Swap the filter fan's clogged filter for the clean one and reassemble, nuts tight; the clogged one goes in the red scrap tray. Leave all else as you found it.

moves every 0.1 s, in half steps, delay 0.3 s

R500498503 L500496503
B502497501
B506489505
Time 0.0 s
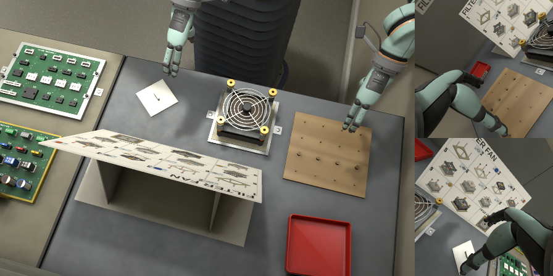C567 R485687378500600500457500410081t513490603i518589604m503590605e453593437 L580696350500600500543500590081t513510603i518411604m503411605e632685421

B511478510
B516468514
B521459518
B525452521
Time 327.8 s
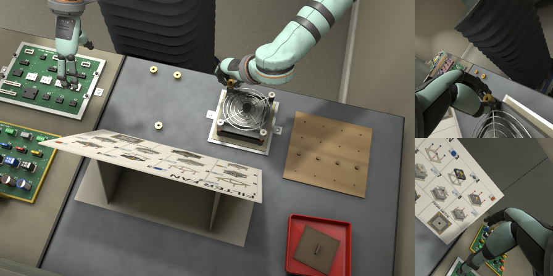C567 R434674364500600500475500403081t513490603i518589604m503590605e391581417 L513711376499600500580501440012t516472604i521447605m505448605e574644412

L500496503500516500500t500499500i501500500m500500501
L501496504499494498500t500501500i501499500m500499500
L501496504499480498500t499501500i500498500m500498500
L500496503500476500500t499502500i500498500m500497500
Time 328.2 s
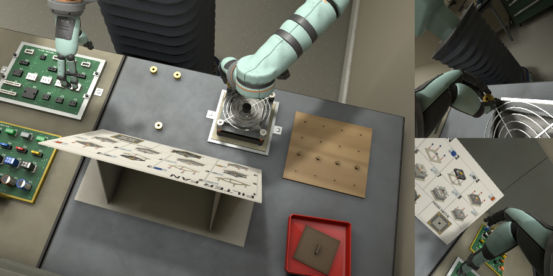C567 R433674364500600500475500403081t513490603i518589604m503590605e391581417 L513711375499600501546501411012t516473604i520447605m505449604e567646405

L498496501500478500500i500497500m500497500
L498496504500484500500t499505500i500495500m500494500
L498496504500492500500t498505500
Lt497504500
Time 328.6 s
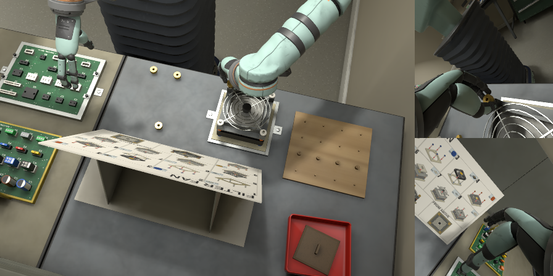C567 R434674364500600500475500403081t513490603i518589604m503590605e391581417 L513711376500600500556500417017t516475604i520445606m505446605e569645407

L498498501t498502500m501499500
hold
L497484503500498500500t499501500
L497460503500494500500
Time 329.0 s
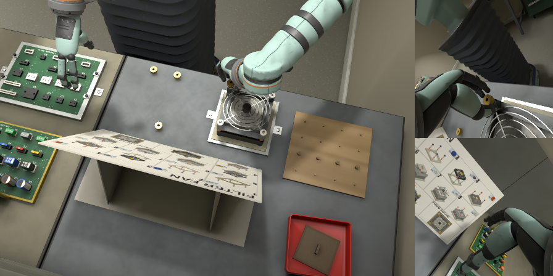C567 R434674364500600500475500403081t513490603i518589604m503590605e391581417 L513711376500600501562501421027t514479604i520441606m505441605e570645408

L479452494500480500500
L441466479500458500500
L411484465500444500500
L398494460500438500500
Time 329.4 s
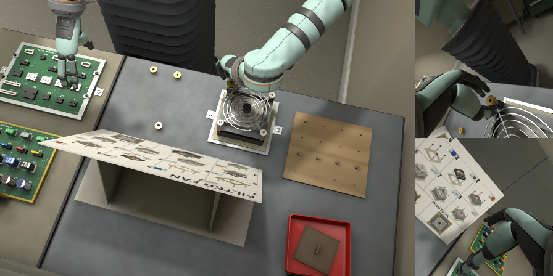C567 R434674364500600500475500403081t513490603i518589604m503590605e391581417 L513707376500600501563501423028t513480604i520440606m506440605e571643408

L396498460498438501500
L396498460498438501500
L396502460498436501500
L400512461497432500500
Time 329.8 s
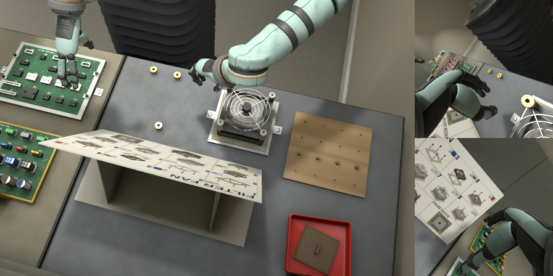C567 R434674364500600500475500403081t513490603i518589604m503590605e391581417 L497703369500600501588500452028t513481604i520440606m506440605e566645404

L416536469497428500500
L448570481497428503500
L474584493497436503500
L490574501498452501500
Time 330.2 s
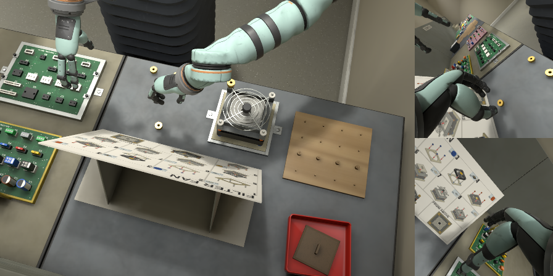C567 R434674364500600500475500403081t513490603i518589604m503590605e391581417 L475705359501600501600499498028t513481604i520440606m506440605e556650397

L497550503497470500500
L500522503497486500500
hold
hold
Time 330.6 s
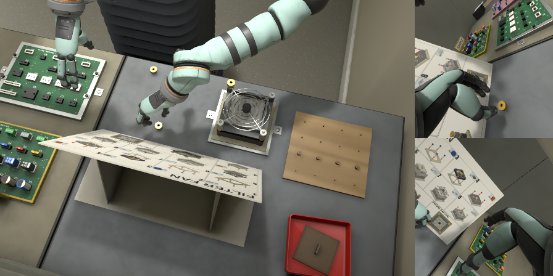C567 R434674364500600500475500403081t513490603i518589604m503590605e391581417 L467721356500600501590500543028t513481604i520440606m506440605e551660400

hold
L500498503
L500500503
L501500504
hold
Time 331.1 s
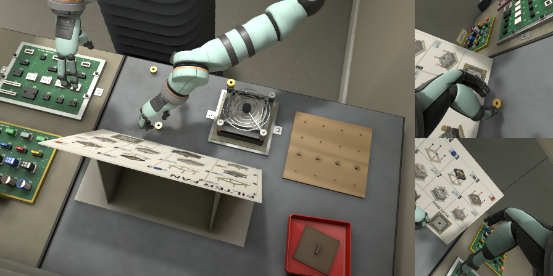C567 R434674364500600500475500403081t513490603i518589604m503590605e391581417 L467724356500600500587500549028t513481604i520440606m506440605e550663401

hold
hold
L497514503
L497530503
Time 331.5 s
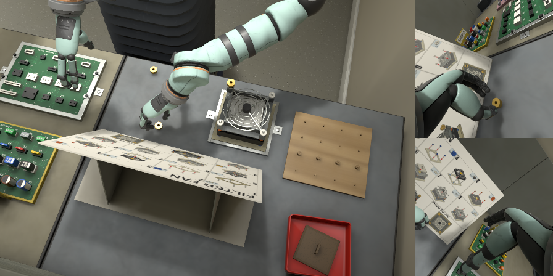C567 R434674364500600500475500403081t513490603i518589604m503590605e391581417 L467724356500600500587500549028t513481604i520440606m506440605e550663402

L497530503
L498522501
L500510503
hold
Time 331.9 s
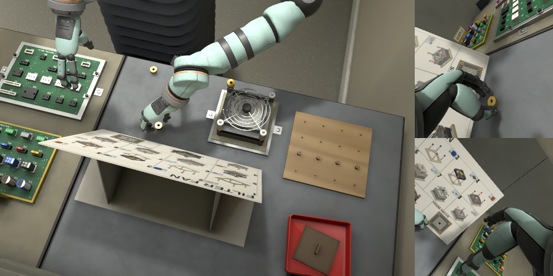C567 R434674364500600500475500403081t513490603i518589604m503590605e391581417 L467729356500600500587500549028t513481604i520440606m506440605e549665402

hold
Lt500498500i500504500m500503500
Lt500495500i500506500m500505500
Li500506500
Lt500496500i500506500m500505500
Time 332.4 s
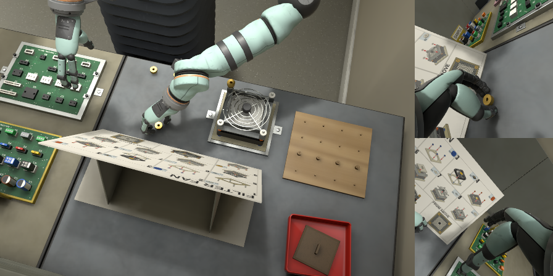C567 R434674364500600500475500403081t513490603i518589604m503590605e391581417 L467731356500600500587500549028t513481604i520440606m506440605e548666403

Lt500496500i500506500m500505500
Li500506500m500505500
Lt500501500i499501499m500503500
Lt500496499i499503499m500501499
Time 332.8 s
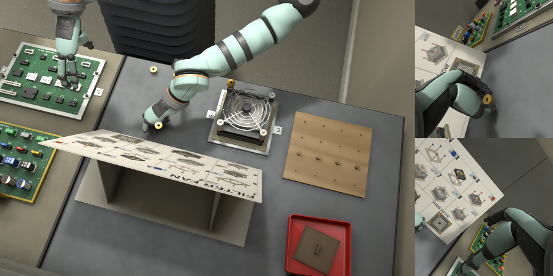C567 R434674364500600500475500403081t513490603i518589604m503590605e391581417 L467731356500600500587500549017t513476604i520447606m506446605e548666403

L498498501i499502499
Lt501493498i500503499m500501499
Lt501494499
hold
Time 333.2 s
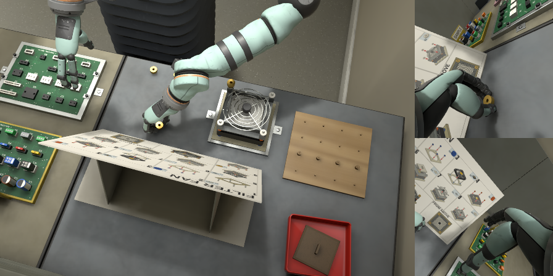C567 R434674364500600500475500403081t513490603i518589604m503590605e391581417 L467731356500600500587500549015t513477605i520449606m506448605e548666403

hold
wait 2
L498496501
hold
L497496503
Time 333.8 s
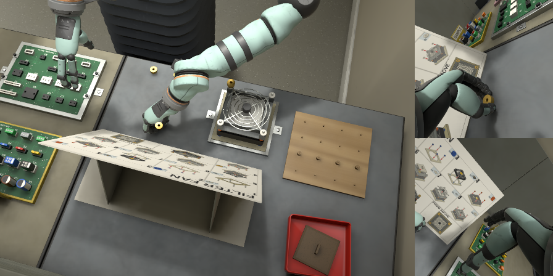C567 R434674364500600500475500403081t513490603i518589604m503590605e391581417 L467731356500600500587500549015t513476605i521450605m506448605e548666403

hold
hold
L500466503499488498500
L500434503500470500500
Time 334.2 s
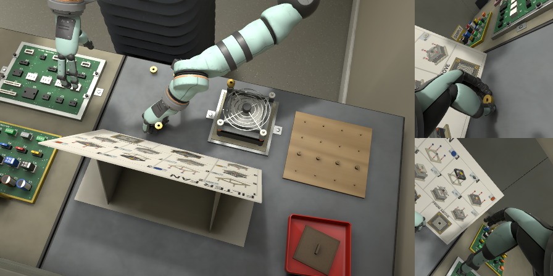C567 R434674364500600500475500403081t513490603i518589604m503590605e391581417 L467731356500600500587500549015t513476605i521450605m506448605e548666403

L498414504502440499500
L501406504502410499500
L514412498497394500500
L532430494497390500500
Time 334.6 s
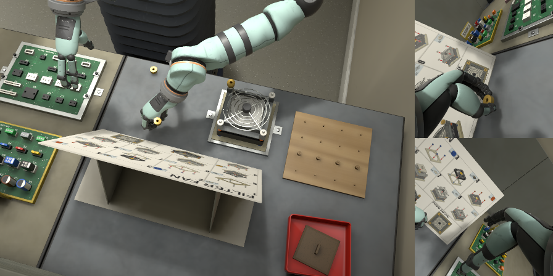C567 R434674364500600500475500403081t513490603i518589604m503590605e391581417 L467722356500600501578500563015t513476605i521450605m506448605e550666403

L556456489499390498500
L578480484499392498500
L591492481499392498500
L595498483500392497500
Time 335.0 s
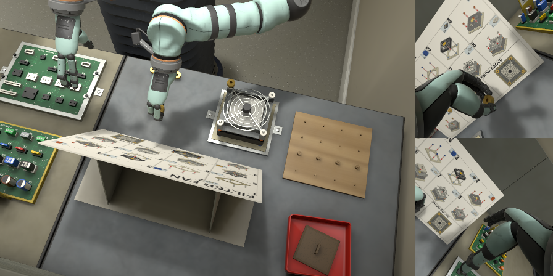C567 R433674364500600500475500403081t513490603i518589604m503590605e391581417 L472706355499600500510500599015t513476605i521450605m506448605e545672406

L597500481500392497500
L598500483500392497500e372544540
L599502484500392497500e358520520
L596506487502392496500e373486489
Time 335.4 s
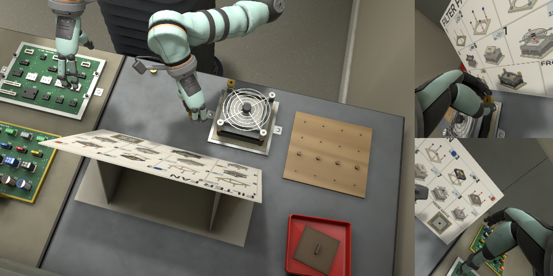C567 R434674364500600500475500403081t513490603i518589604m503590605e391581417 L493704350499600500434499575015t513476605i521449605m506448605e533684414

L595506488502392496500e407460455
L593504487500396497500
L581502487500410497500
L560500491502430499500e483440436
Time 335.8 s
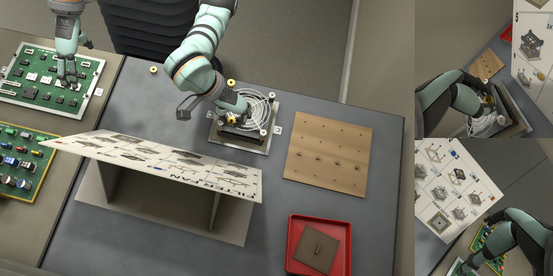C567 R433674364500600500475500403081t513490603i518589604m503590605e391582417 L515705346499600500400499503015t513475605i521449605m506448605e505688418

L531498497500462500500e489462462
hold
L497496503
hold
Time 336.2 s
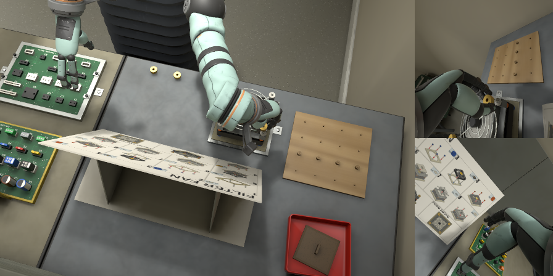C567 R434674364500600500475500403081t513490603i518589604m503590605e391581417 L531706343499600500417500444015t513475605i521449605m506448605e497676404

L497500503
L500508503
L501516502
L500514503
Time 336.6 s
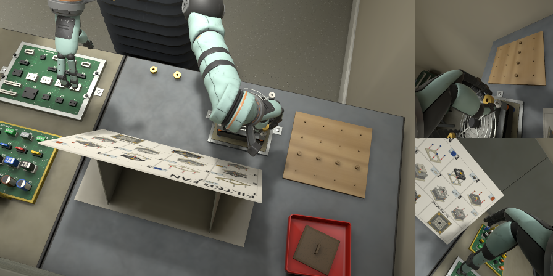C567 R433674364500600500475500403081t513490603i518589604m503590605e391581417 L531706344500600500418500443015t513475605i521449605m506448605e497674402

L500508503499500498500e497498500
L498502504
L498498504
L500498503
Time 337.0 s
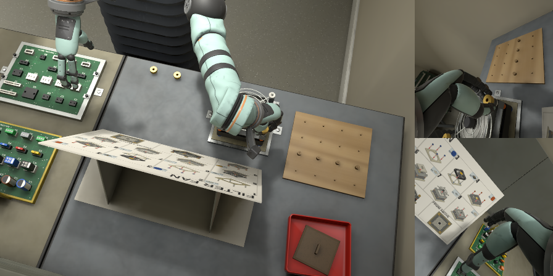C567 R434674364500600500475500403081t513490603i518589604m503590605e391581417 L532709344500600500418500443015t513475605i521449605m506448605e498675403

hold
L498498501
hold
hold
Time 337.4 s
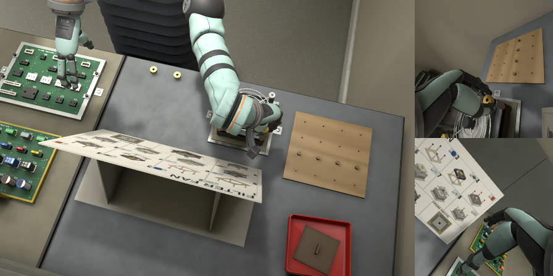C567 R434674364500600500475500403081t513490603i518589604m503590605e391581417 L532710344500600500418500443014t513475605i521449605m506448605e497675403

L498498504
L500500503
L498500501
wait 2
L501500502500548500500t501494498m499503499
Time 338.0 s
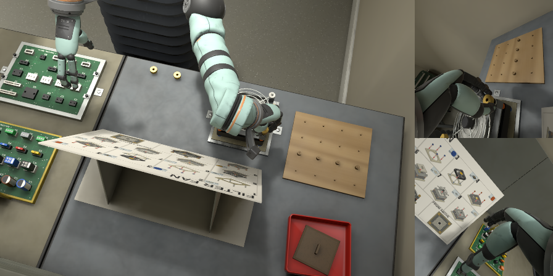C567 R434674364500600500475500403081t513490603i518589604m503590605e391581417 L532710344500600500418500443014t513475605i521450605m506448605e497675403

L501498502500598500500t501491498i499505499m499504499
L500498503500618500500
L500500503500620500500e615558578
L500500503500618500500
L500500503500620500500t500491497e651512561
